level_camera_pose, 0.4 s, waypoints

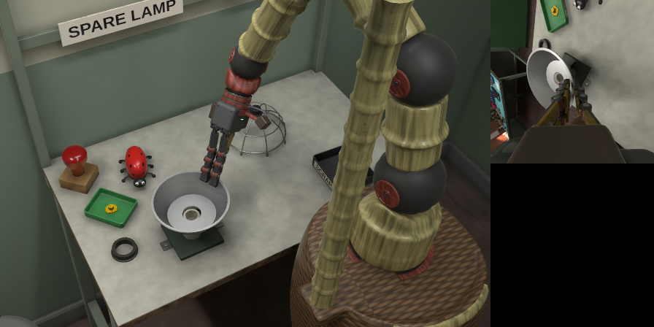R -31 1104 977, -26 85 -46, 46 53 71, 8. Camera 1241, 3 74 68, 100 -4 0
R492776494474585454546553571008

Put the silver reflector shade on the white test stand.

R492779494473584454546554571000
